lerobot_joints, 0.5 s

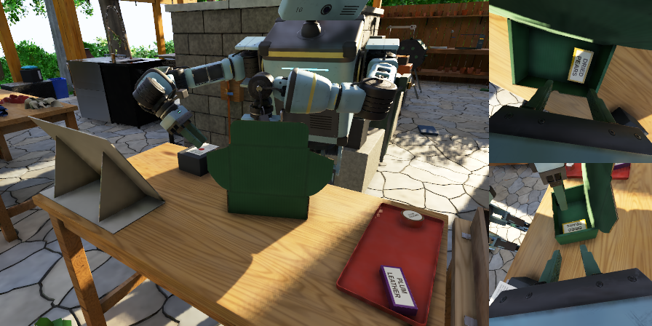R joints 99 50 -72 80 123 -84 -78, 536 -226 193, -18 69 -70, 97 26 1, 37. L joints 106 5 -81 83 81 -97 90, 487 -42 158, 0 0 -100, 23 -97 0, 66. Torso joints 424. Base. Camera 1266 255 511, -83 -37 -42, -41 91 -1
{"right_j1.pos": 99.0, "right_j2.pos": 49.8, "right_j3.pos": -71.6, "right_j4.pos": 80.0, "right_j5.pos": 122.9, "right_j6.pos": -83.5, "right_j7.pos": -77.8, "right_grip.pos": 33, "left_j1.pos": 106.4, "left_j2.pos": 4.6, "left_j3.pos": -81.0, "left_j4.pos": 82.9, "left_j5.pos": 80.6, "left_j6.pos": -97.1, "left_j7.pos": 90.2, "left_grip.pos": 60, "t1.pos": 423.9, "forward.pos": 0.0, "left.pos": 0.0, "turn_left.pos": 0.0}

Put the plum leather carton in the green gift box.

{"right_j1.pos": 99.1, "right_j2.pos": 49.8, "right_j3.pos": -71.6, "right_j4.pos": 80.1, "right_j5.pos": 122.9, "right_j6.pos": -83.5, "right_j7.pos": -77.7, "right_grip.pos": 33, "left_j1.pos": 106.4, "left_j2.pos": 4.7, "left_j3.pos": -80.9, "left_j4.pos": 82.9, "left_j5.pos": 80.7, "left_j6.pos": -97.1, "left_j7.pos": 90.1, "left_grip.pos": 60, "t1.pos": 423.9, "forward.pos": 1.1, "left.pos": 18.3, "turn_left.pos": -2.3}
